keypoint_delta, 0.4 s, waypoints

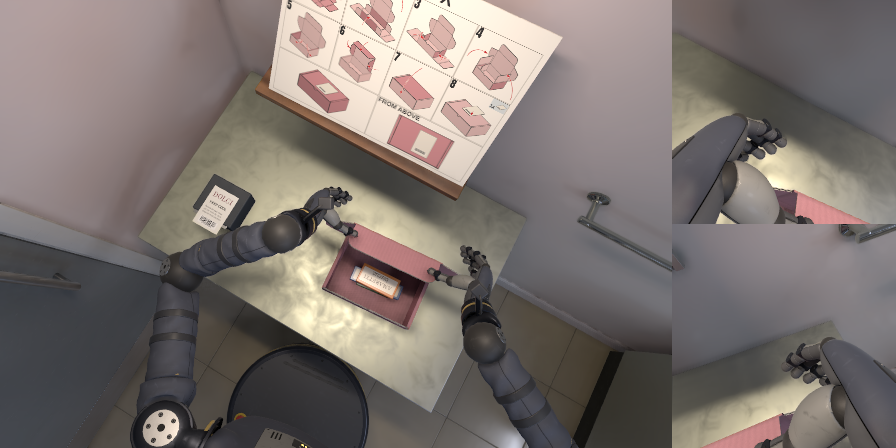R 254 972 130, -51 68 53, 83 23 50, 80, tips 15 -1 125, 21 94 126, 4 94 126, -13 95 122, -28 95 107. L 34 979 236, 71 69 -14, 15 -34 -93, 79, tips 15 0 124, 21 -94 125, 4 -94 125, -12 -95 122, -28 -96 107. Base. Camera 1231, 0 98 22, 100 0 0

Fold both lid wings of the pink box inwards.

R500500500496499498504501502t500500500i500500500m500500500r500500500 L500499498500502505501499496t500500500i500501500m500500500r500500500l500500501 B500500500
